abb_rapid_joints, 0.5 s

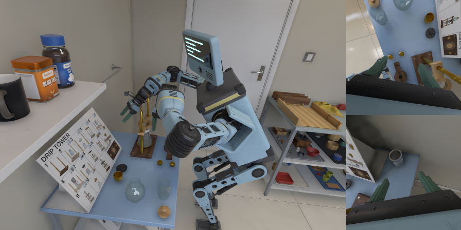R joints 138 20 -107 90 -113 48 -123, 675 -9 131, 60 31 -74, 46 -89 0, 79. L joints 149 53 -88 130 107 -105 140, 396 243 220, 10 17 -98, 88 -47 1, 83. Torso joints 271. Base. Camera 302 1025 754, 5 -88 -48, -99 -9 7
T_ROB_R: MoveAbsJ [137.5,19.9,-107.2,89.6,-113.5,47.7,-123.3], vmax, fine, tool0;
T_ROB_R: g_MoveTo 79.5;
T_ROB_L: MoveAbsJ [148.8,53.3,-87.8,130.4,106.9,-104.8,139.6], vmax, fine, tool0;
T_ROB_L: g_MoveTo 82.9;
Set_torso [270.9];
Set_base [0.0,0.0,0.0];

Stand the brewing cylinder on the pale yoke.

T_ROB_R: MoveAbsJ [130.3,6.2,-105.9,64.0,-107.0,40.1,-138.8], vmax, fine, tool0;
T_ROB_L: MoveAbsJ [147.1,78.1,-89.6,136.0,101.8,-106.1,119.9], vmax, fine, tool0;
T_ROB_L: g_MoveTo 79.9;
Set_torso [272.0];
Set_base [-0.2,0.0,0.0];
